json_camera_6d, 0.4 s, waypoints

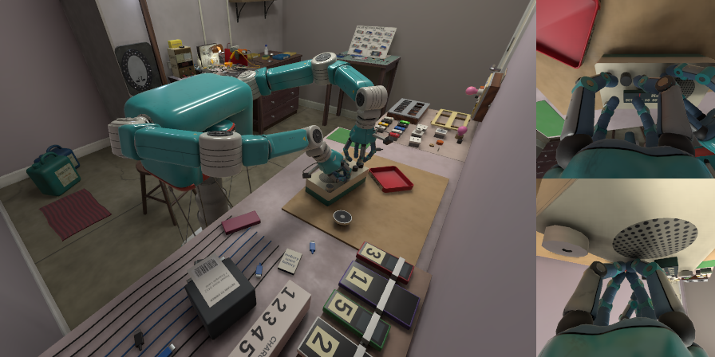R 261 -8 852, 67 52 53, 39 -85 34, 4, tips 0 -8 123, 9 0 123, 0 9 123, -9 0 123. L 313 -69 872, 3 80 60, -11 60 -80, 32, tips 0 23 123, 23 0 123, 0 -22 123, -23 0 123. Base. Camera 598, -2 -80 -60
{"right": {"position": [0.261, -0.008, 0.852], "rotation": [-0.629, 0.018, 0.777, 0.394, -0.854, 0.339], "gripper": 0.004, "thumb": [0.000, -0.008, 0.123], "index": [0.009, 0.000, 0.123], "middle": [0.000, 0.009, 0.123], "ring": [-0.009, 0.000, 0.123]}, "left": {"position": [0.313, -0.069, 0.872], "rotation": [0.993, 0.048, -0.107, -0.115, 0.595, -0.795], "gripper": 0.032, "thumb": [0.000, 0.023, 0.123], "index": [0.023, 0.000, 0.123], "middle": [0.000, -0.022, 0.123], "ring": [-0.023, 0.000, 0.123]}, "base": [0.000, 0.000, 0.000]}

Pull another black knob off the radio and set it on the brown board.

{"right": {"position": [0.260, -0.005, 0.854], "rotation": [-0.631, 0.015, 0.776, 0.397, -0.853, 0.339], "gripper": 0.006, "thumb": [0.000, -0.012, 0.125], "index": [0.009, 0.000, 0.123], "middle": [0.000, 0.009, 0.123], "ring": [-0.009, 0.000, 0.123]}, "left": {"position": [0.313, -0.041, 0.892], "rotation": [0.993, 0.049, -0.107, -0.115, 0.595, -0.795], "gripper": 0.032, "thumb": [0.000, 0.023, 0.123], "index": [0.023, 0.000, 0.123], "middle": [0.000, -0.022, 0.123], "ring": [-0.023, 0.000, 0.123]}, "base": [0.000, 0.000, 0.000]}
